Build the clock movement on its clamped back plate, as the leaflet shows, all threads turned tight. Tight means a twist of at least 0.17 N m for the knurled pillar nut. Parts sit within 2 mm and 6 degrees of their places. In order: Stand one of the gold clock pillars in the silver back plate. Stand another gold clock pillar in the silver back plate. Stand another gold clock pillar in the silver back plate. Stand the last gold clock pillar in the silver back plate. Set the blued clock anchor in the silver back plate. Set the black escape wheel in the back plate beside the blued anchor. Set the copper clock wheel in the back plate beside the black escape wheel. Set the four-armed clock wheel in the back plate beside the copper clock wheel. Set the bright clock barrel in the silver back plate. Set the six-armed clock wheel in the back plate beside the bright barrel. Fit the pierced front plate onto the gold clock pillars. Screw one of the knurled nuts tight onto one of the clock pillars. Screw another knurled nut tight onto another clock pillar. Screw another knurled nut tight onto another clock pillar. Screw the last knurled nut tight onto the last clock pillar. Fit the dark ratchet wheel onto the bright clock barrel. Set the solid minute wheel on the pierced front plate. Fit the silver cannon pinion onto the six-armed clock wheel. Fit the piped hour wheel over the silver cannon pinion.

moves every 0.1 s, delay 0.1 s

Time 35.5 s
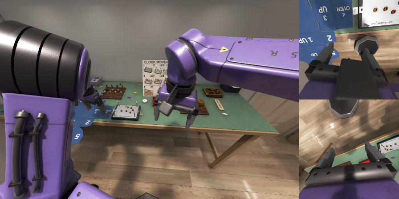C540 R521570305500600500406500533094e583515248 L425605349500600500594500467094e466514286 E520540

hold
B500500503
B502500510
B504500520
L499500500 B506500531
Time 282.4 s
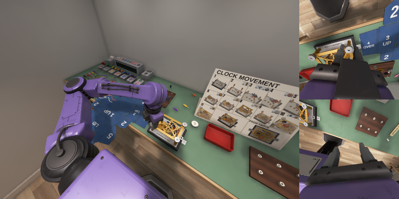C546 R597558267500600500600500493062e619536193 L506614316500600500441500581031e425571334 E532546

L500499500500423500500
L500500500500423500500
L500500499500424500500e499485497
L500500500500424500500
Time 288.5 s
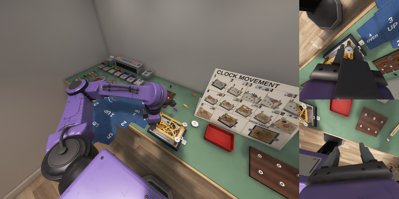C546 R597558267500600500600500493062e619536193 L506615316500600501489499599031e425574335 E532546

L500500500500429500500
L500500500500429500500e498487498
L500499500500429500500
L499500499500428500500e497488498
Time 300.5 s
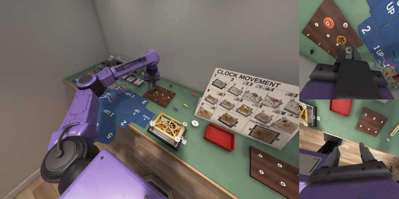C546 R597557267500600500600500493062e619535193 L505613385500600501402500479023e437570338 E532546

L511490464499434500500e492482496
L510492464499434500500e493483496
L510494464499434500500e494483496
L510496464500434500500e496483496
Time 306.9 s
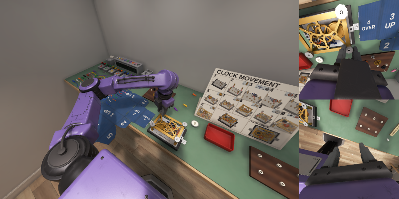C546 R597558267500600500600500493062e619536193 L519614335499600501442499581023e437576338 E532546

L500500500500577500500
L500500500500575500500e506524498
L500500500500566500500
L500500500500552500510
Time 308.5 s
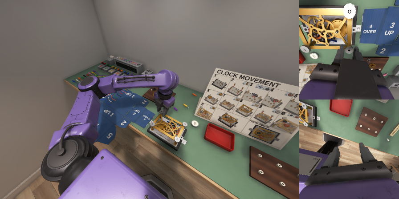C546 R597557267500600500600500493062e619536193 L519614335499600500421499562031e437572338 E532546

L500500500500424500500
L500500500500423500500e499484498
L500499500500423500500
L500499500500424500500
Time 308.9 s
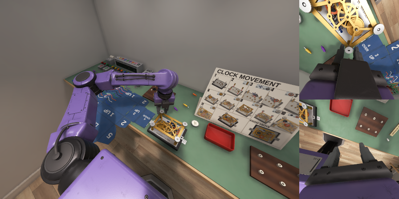C546 R597557267500600500600500493062e619535193 L519613335499600499402499479031e436566337 E532546

L500499500500424500500e500483497
L500500500500424500500
L500500500500424500500
L500500500500424500500e500481495
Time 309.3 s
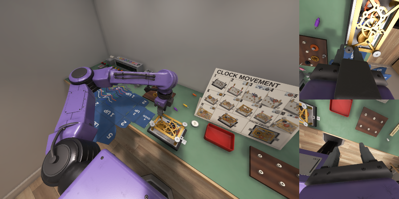C546 R597558267500600500600500493062e619536193 L519614335500600499454499411031e435560336 E532546

L500499500500424500500
L500499500500424500500e501483495
L500499500500424500500
L500499500500423500500e501482494
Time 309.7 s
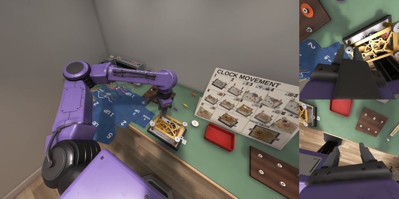C546 R597557267500600500600500493062e619536193 L519613335500600500539500408031e435553335 E532546

L500499500500423500500
L500499500500425500500e502481493
L500500500500434500500
L500500501500446500500
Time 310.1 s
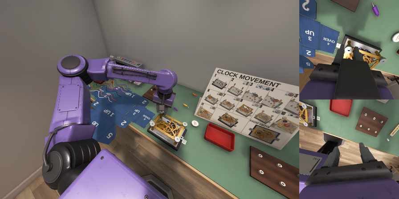C546 R597557267500600500600500493062e619536193 L519613335500600500592500461031e436546332 E532546

L500500501500465499500
L500499500500482499500
hold
L499500500
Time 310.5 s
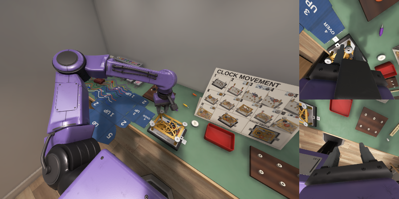C546 R597557267500600500600500493062e619536193 L519613336501600500598499520031e436542331 E532546

hold
hold
L500500500
L500500500500502500469
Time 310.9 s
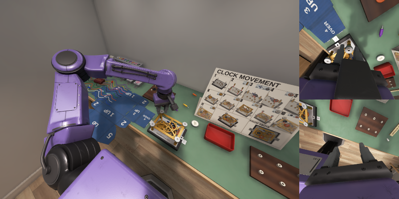C546 R597557267500600500600500493062e619536193 L519613336501600500598499521031e436542330 E532546

L500500500500514500500e499507503
L500500500500530501500
L500500500500549501500e498516507
L500500500501563501500
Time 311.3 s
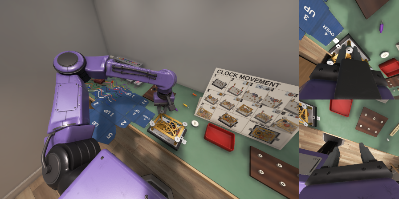C546 R597557267500600500600500493062e619536193 L519613335501600500600499501023e436544331 E532546

L500500500501572500500e497521508
L500500500501575500500
L499500500500576501500e498521507
L499500500501576501500
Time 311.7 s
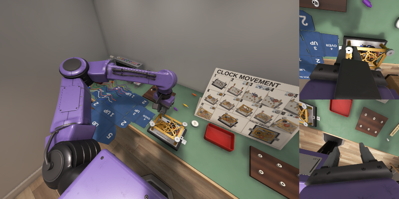C546 R597557267500600500600500493062e619536193 L519613335501600501570500429023e435550334 E532546

L499500500501576501500e499521506
L499500500501577500500
L499500500501577500500e499521505
L499500501501577500500
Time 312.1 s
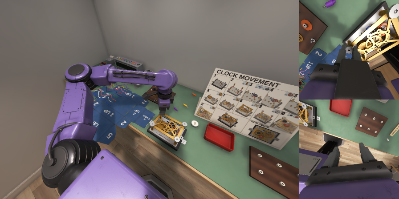C546 R597557267500600500600500493062e619536193 L519613335501600500501500400023e434557336 E532546

L499500501501576500500
L499500501501576500500e501518503
L499500501501576500500
L499500501501576500500e501521503
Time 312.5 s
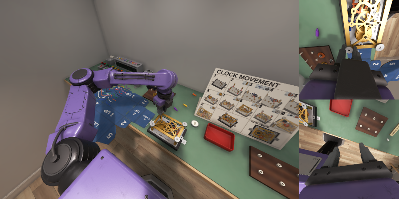C546 R597557267500600500600500493062e619536193 L519613335501600500417500445023e435562337 E532546

L499500501501576500500
L499500501501576499500
L500500501501577499500e503521502
L500500501501577499500
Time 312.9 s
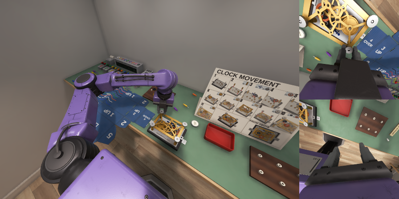C546 R597557267500600500600500493062e619536193 L519613335500600499402500518023e435568338 E532546

L500500501500577500500
L500500501500576500500e504520501
L500500501500576500500
L500500501500576499500e505522500
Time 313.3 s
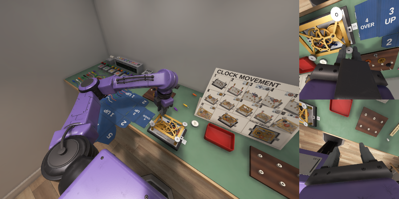C546 R597557267500600500600500493062e619535193 L519613335500600499461500592023e436574338 E532546

L500500501500576499500
L500500501500575499500e507525498
L500500500500567500500
L500500500500553500510
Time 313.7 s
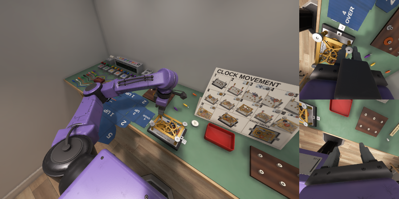C546 R597557267500600500600500493062e619536193 L519613335500600500545501589023e438582338 E532546

L500500500500521500508
L500500500500488500500
L501500500500457500500e496487502
L501500499500438500500
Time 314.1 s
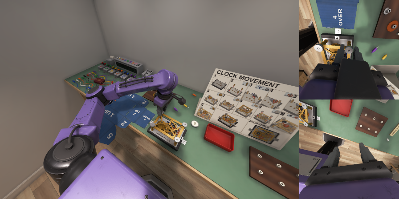C546 R597558267500600500600500493062e619536193 L519614336500600500562500579031e439586338 E532546

L500500499500428500500e494481501
L500499500500425500500
L500500500500424500500
L500500500500424500500e494481500
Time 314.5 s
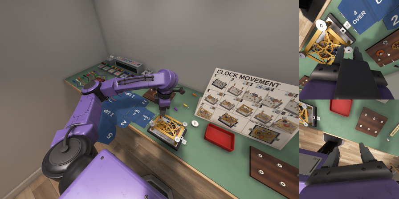C546 R597557267500600500600500493062e619536193 L519613335500600500486500599031e438579338 E532546

L500500500500423500500
L500500500500424500500
L500500500500424500500e495480498
L500499500500424500500e497482498
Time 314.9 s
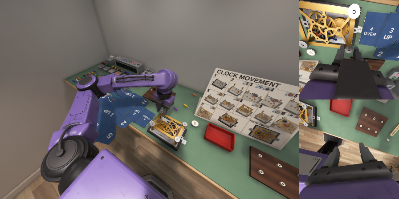C546 R597557267500600500600500493062e619536193 L519614335500600500415500552031e436572338 E532546

L500499500500423500500
L500499500500423500500e498483498
L500500500500424500500
L499500500500424500500e499483497
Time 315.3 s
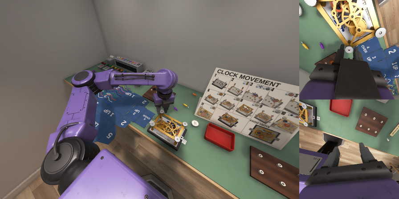C546 R597557267500600500600500493062e619536193 L519613335501600500405500468031e435565337 E532546

L500500500500424500500
L500500500500423500500e500483497
L500500500500424500500
L500500500500424500500e501482496
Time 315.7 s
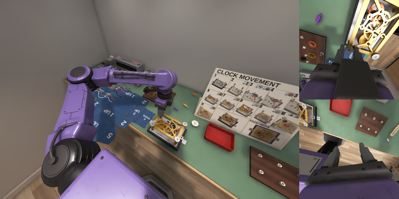C546 R597557267500600500600500493062e619536193 L519613336500600501465501406031e435559336 E532546

L500500500500424500500
L500499500500423500500e502481495
L500499500500423500500
L499499500500424500500e502481494
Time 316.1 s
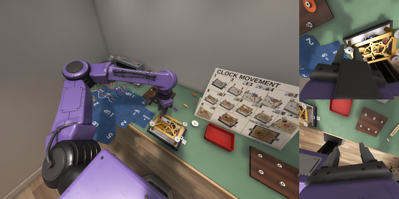C546 R597557267500600500600500493062e619536193 L519614335500600501549501413031e435553335 E532546

L499500500500424500500
L500500500500425500500e503481493
L500500500500433500500
L500499500500445500500
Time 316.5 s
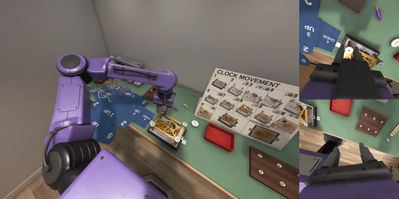C546 R597557267500600500600500493062e619536193 L519614336499600500598501482031e436546332 E532546

L500499500500465500500
hold
hold
hold
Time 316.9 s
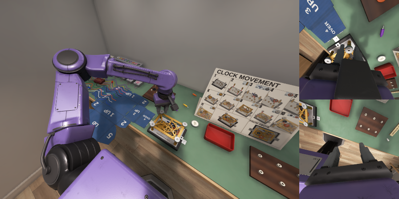C546 R597557267500600500600500493062e619536193 L519613336499600500598501521031e437542331 E532546

hold
L500500500500514500469e497508503
L500500500500531500500
L500501500499550500500
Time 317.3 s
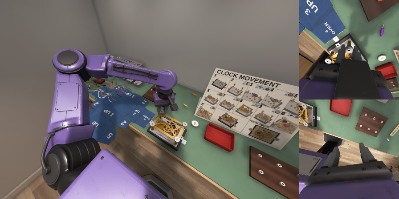C546 R597557267500600500600500493062e619536193 L519613335499600500598501519026e437542331 E532546

L500501500499564500500e496520508
L500501500499572500500
L500501500499575500500e497524509
L500501499499576500500
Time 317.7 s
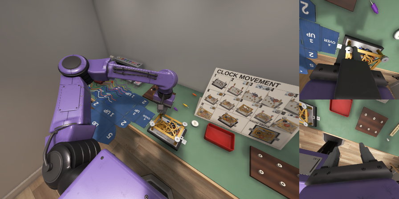C546 R597557267500600500600500493062e619536193 L519613335499600500584501446023e436547333 E532546

L500501499499576500500
L499501499499576500500e498521506
L499501499499576500500
L499501500499576500500e499522505
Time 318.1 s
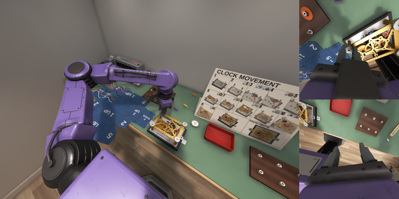C546 R597557267500600500600500493062e619536193 L519613335499600500523501403023e436554335 E532546

L499501500499577500500
L499501500499577500500e500521504
L499501500499577500500
L499501500499576500500e500520503
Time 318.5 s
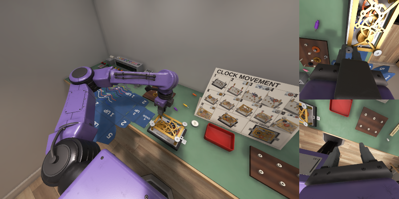C546 R597557267500600500600500493062e619536193 L519613335499600500431500427023e435561337 E532546

L499501500499576500500
L499501500500576500500e502520502
L499501500500576500500
L499501500500577500500e501521502
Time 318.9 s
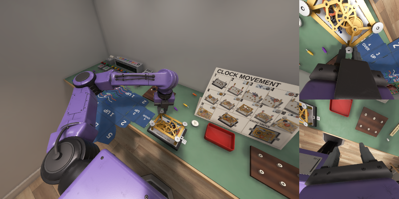C546 R597557267500600500600500493062e619535193 L519613335500600500400500495023e435566338 E532546

L499501500500577500500
Re502499500 L499501501500577500500e503523501
L499501501500576500500
L499501501500576500500e504524500
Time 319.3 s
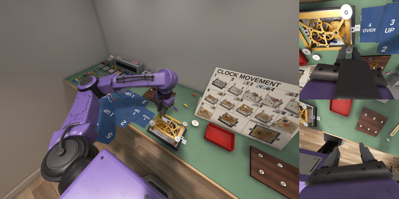C546 R597557267500600500600500493062e619535193 L519613335500600500433500574023e436573338 E532546

L500501501500576500500
L500501501500576500500e506525499
L500501501500575500500
L500501500500567500500
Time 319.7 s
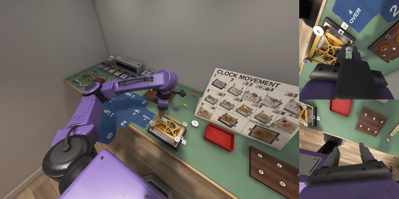C546 R597557267500600500600500493062e619536193 L519614335500600500525500597023e438581338 E532546

L500501500500553500510
L500501500500521500508
L500500500500488500500e499500500
L500500500500457500500
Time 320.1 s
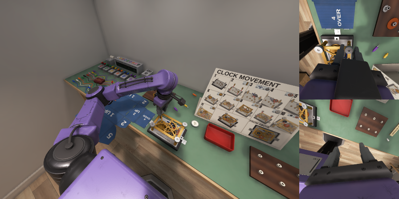C546 R597557267500600500600500493062e619536193 L519614335500600500570500572031e439586338 E532546

L500500500500438500500
L500500500500428500500e494478502
L500499500500425499500
L500499500500424499500e494480500
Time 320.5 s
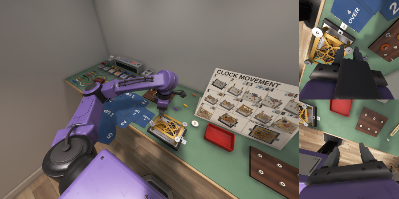C546 R597557267500600500600500493062e619536193 L519614336500600500518500598031e438581338 E532546

L500499500500424499500
L500500500500423500500e497480499
L500501499500424500500
L500500500500424500500e499482499
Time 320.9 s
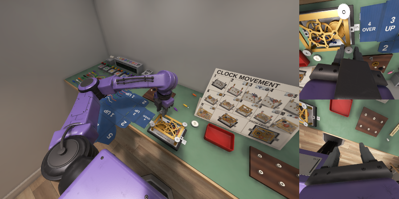C546 R597558267500600500600500493062e619536193 L519615335500600500428500569031e436575338 E532546

L500500500500424500500
L500499500500423500500
L500499500500423500500e499482498
L500499500500424500500
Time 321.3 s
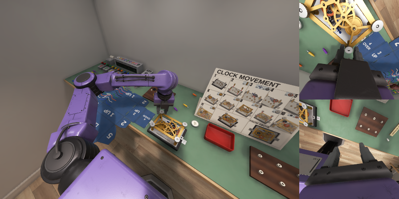C546 R597557267500600500600500493062e619536193 L519614335500600500400500500031e436568338 E532546

L500500500500424500500
L500500500500424500500e499482497
L500500500500424500500
L500500499500424500500e499482496
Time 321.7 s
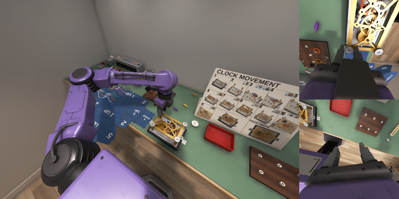C546 R597557267500600500600500493062e619536193 L519614335500600500445500416031e435561337 E532546

L500499499500424500500
L500499499500424500500e500482495
L500499500500423500500
L500500500500423500500e500483495
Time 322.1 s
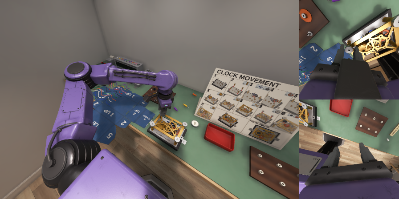C546 R597557267500600500600500493062e619536193 L519614335500600500529500404031e435555335 E532546

L500500500500423500500
L500500500500424500500e501482494
L500500500500426500500
L500500500500434499500e501483493
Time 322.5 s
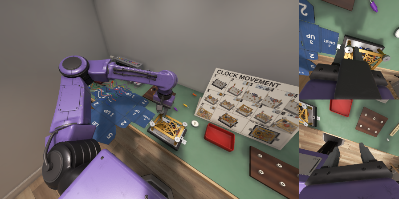C546 R597557267500600500600500493062e619536193 L519614335500600500592500462031e436548333 E532546

L500499500500445499500
L500499500500465500500
L500500500500482500500
L500500500
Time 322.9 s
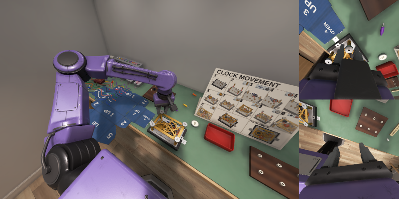C546 R597557267500600500600500493062e619536193 L519614335500600500599500517031e436543331 E532546

hold
hold
hold
L500500500500515500469e498507503
L500500500500531500500
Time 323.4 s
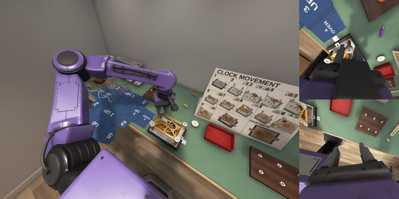C546 R597557267500600500600500493062e619536193 L519614335500600500598500522031e437542331 E532546

L500500500500550500500e497517507
L499500500500563500500
L499500500500572500500e497522508
L499500500500575500500
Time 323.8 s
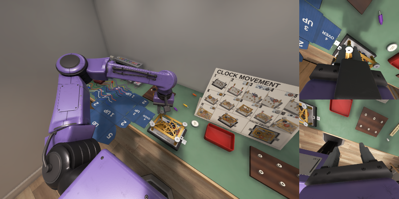C546 R597557267500600500600500493062e619536193 L519614335500600500597500475023e436547332 E532546

L499500500500576500500e498522507
L500500500500576500500
L500500501500577499500e499520505
L500500501500577499500
